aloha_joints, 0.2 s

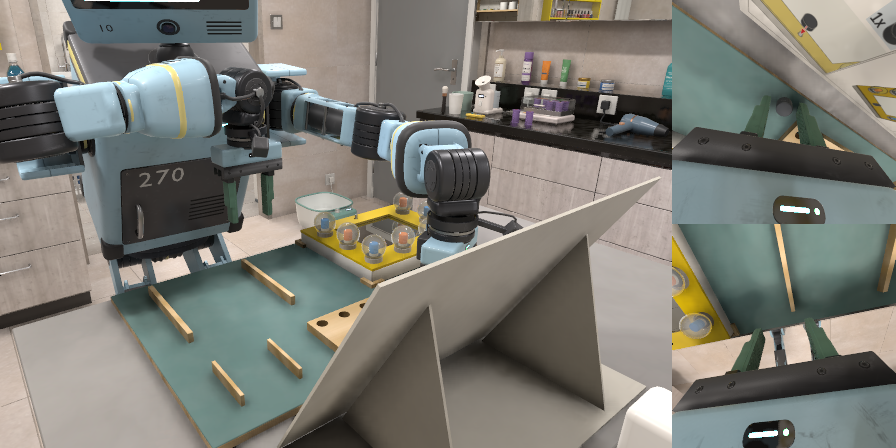R joints 131 10 -86 110 102 -92 97, 373 26 118, 0 -1 -100, 6 -100 1, 57. L joints 117 11 -83 35 82 -91 49, 698 187 28, 0 1 -100, 42 -91 -1, 37. Torso joints 357. Base. Camera 1144 -313 420, -77 52 -37, 56 83 0
[2.049, 0.186, -1.443, 0.617, 1.432, -1.594, 0.864, 0.34, 2.284, 0.171, -1.499, 1.915, 1.773, -1.614, 1.691, 0.52, 0.357, 0.000, 0.000, 0.000]

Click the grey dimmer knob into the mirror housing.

[2.047, 0.197, -1.440, 0.635, 1.433, -1.588, 0.871, 0.09, 2.284, 0.171, -1.499, 1.915, 1.773, -1.614, 1.691, 0.52, 0.357, 0.000, 0.000, 0.000]
